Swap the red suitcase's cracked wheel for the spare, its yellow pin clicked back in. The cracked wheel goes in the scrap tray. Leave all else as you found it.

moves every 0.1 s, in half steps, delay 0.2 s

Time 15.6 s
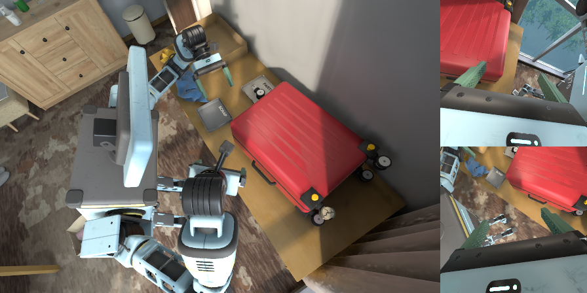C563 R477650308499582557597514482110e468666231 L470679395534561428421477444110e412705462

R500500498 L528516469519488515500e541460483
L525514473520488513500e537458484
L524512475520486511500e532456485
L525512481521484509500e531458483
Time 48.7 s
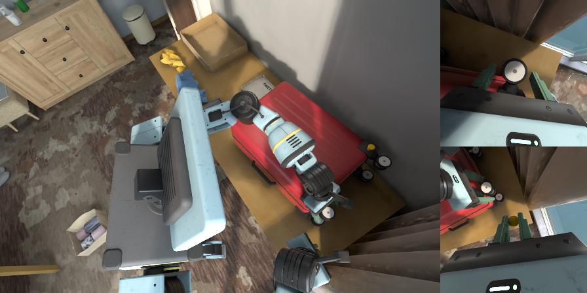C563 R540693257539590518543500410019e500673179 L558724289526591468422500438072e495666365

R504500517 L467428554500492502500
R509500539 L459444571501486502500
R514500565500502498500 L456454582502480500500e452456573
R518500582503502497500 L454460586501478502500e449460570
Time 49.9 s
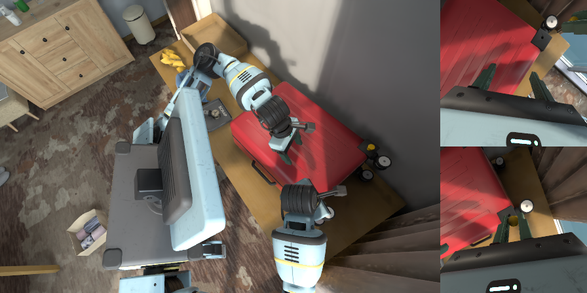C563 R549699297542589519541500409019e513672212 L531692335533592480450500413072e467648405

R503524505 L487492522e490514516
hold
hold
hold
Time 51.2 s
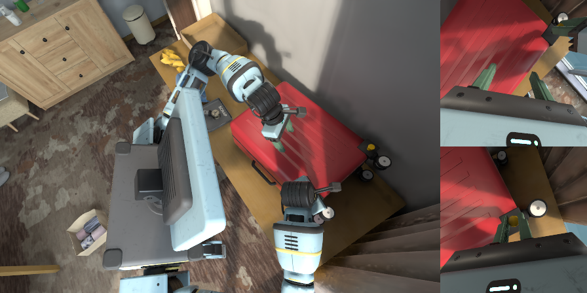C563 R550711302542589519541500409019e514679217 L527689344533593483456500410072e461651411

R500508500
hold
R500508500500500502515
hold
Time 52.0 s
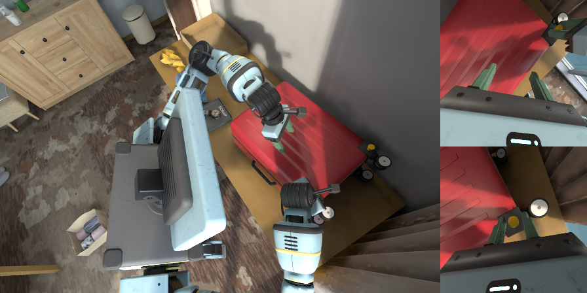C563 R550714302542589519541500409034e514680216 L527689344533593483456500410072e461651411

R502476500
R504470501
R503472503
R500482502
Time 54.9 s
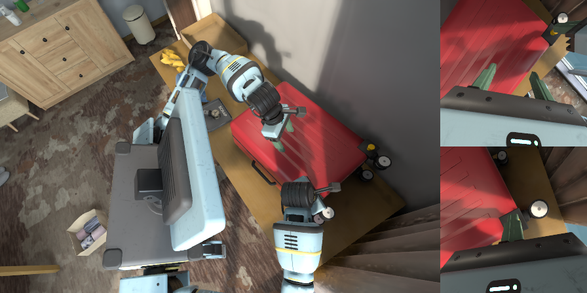C563 R550712302542589519541500409000e514679217 L527689344533593483456500410072e461651411

R459448480500500500540
R451446474500500500540
R449450474500500500531
R458458478
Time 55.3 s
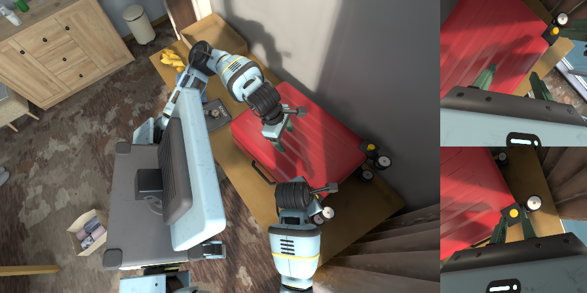C563 R545703299542589519541500409036e514674215 L527688344533593483456500410072e461651411

R471472485
R485486493
hold
hold
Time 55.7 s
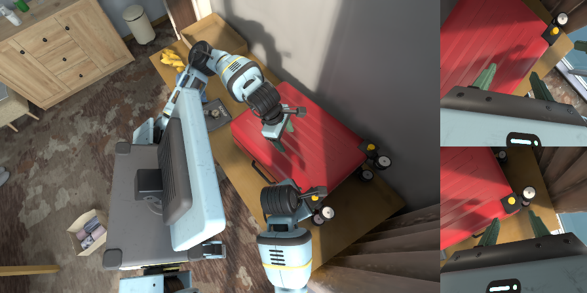C563 R536695295542588519541500409060e512670211 L527688344533593483456500410072e461651411

hold
hold
hold
hold
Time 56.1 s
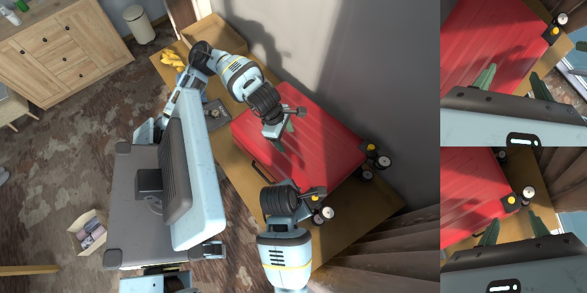C563 R536694294542589519541500409060e512669210 L527689344533593483456500410072e461651411

hold
hold
hold
hold
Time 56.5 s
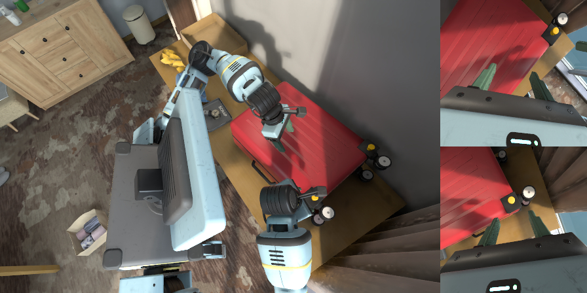C563 R536694294542589519541500409060e512669211 L527689344533593483456500410072e461651411

done
